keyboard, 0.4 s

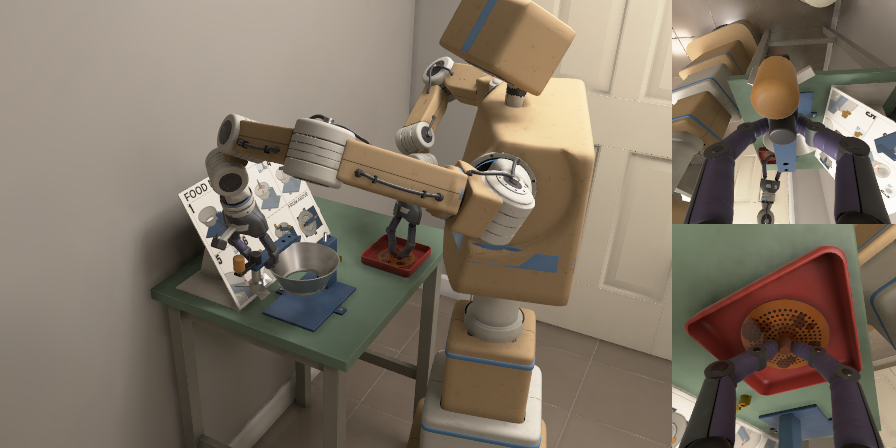R 163 941 1590, -21 97 -12, 50 0 -86, 13, tips 0 -14 146, 0 16 146. L -145 728 1195, 17 94 29, -86 0 50, 21, tips 0 19 145, 0 -19 146. Base. Camera 964, 0 48 88, 100 -1 0

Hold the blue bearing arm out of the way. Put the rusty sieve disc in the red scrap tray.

R> z35 thumb 0 -15 0 index 0 14 0 L> x15
